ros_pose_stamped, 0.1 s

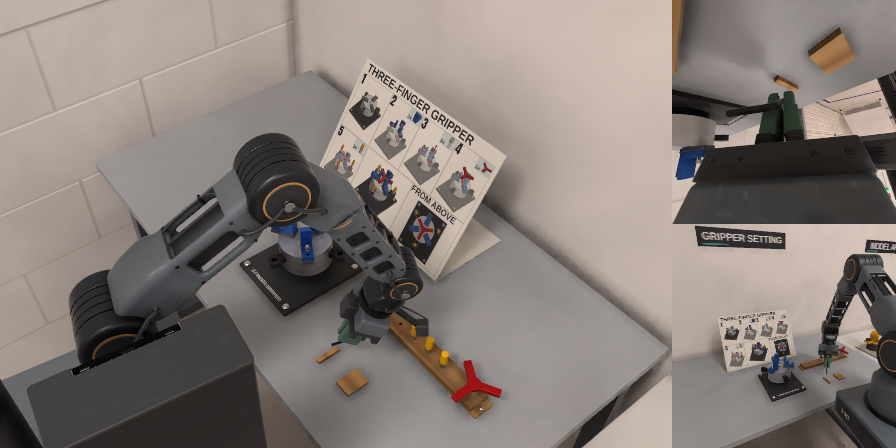R 37 -375 66, 21 37 -90, -88 48 0, 5. Base. Camera -637 24 1162, 61 -34 -72, -49 -87 -1
pose: {position: {x: 0.0372, y: -0.3748, z: 0.0660}, orientation: {x: -0.497, y: 0.840, z: 0.110, w: 0.189}}
gripper: {position: 0.0047}
base: {forward: 0.0000, left: 0.0000, turn_left: 0.000}

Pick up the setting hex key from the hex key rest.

pose: {position: {x: 0.0464, y: -0.3953, z: 0.0694}, orientation: {x: -0.657, y: 0.745, z: 0.074, w: 0.090}}
gripper: {position: 0.0002}
